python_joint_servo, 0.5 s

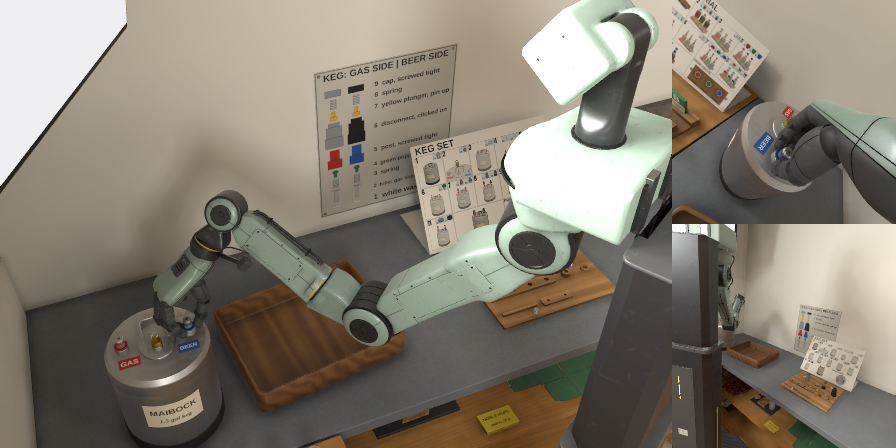R joints -14 36 86 30 -98 -44, 665 264 1025, 0 0 -100, 35 94 0, 18, tips 19 37 149, 31 74 150, 8 74 150, -14 50 72. Torso joints 699. Base. Camera -234 819 2115, 51 -58 -64, -76 -64 -3
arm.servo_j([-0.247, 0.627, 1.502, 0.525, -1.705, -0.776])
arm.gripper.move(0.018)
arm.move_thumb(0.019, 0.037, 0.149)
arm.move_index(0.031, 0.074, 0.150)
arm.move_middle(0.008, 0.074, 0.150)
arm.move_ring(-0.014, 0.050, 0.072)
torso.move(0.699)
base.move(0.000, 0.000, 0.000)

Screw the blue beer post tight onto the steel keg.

arm.servo_j([-0.395, 0.500, 1.739, -0.002, -1.597, 0.002])
arm.gripper.move(0.003)
arm.move_thumb(0.021, 0.051, 0.145)
arm.move_index(0.030, 0.066, 0.148)
arm.move_middle(0.008, 0.068, 0.148)
arm.move_ring(-0.014, 0.051, 0.068)
